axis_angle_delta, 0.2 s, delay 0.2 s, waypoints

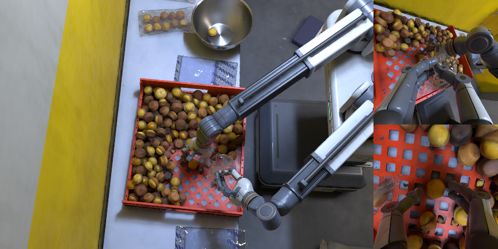R 640 302 31, 19 26 -95, 82 -57 0, 49, tips 0 -34 146, 12 32 147, -12 33 147. L 549 389 220, 56 -62 -55, -36 -78 52, 0, tips 0 3 146, 12 -4 148, -12 -4 148. Camera 661 725 1664, 1 -33 -94, -100 -5 1

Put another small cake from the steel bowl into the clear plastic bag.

right position: -0.2 -0.3 1.0; gripper: 6.1; thumb: 0.0 -0.8 0.0; index: 0.0 0.8 0.0; middle: 0.0 0.8 0.0
left position: 0.0 0.0 0.0; thumb: 0.0 -1.0 -0.5; index: 0.0 1.0 -0.5; middle: 0.0 1.0 -0.5
